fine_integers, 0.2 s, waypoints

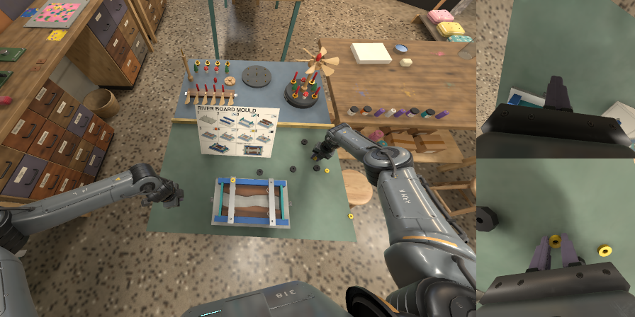R 492 -540 834, 0 0 -100, -70 -71 0, 23. L 385 232 952, 0 0 -100, 100 1 0, 0. Base. Head -12 67. Camera 217 -12 1705, 38 -8 -92, -20 -98 0
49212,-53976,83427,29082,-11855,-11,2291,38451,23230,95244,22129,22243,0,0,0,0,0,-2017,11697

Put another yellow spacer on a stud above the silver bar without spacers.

49096,-53543,84727,29082,-11855,-12,0,38453,23227,95247,22130,22242,0,8,2,13,-4,-2025,11696
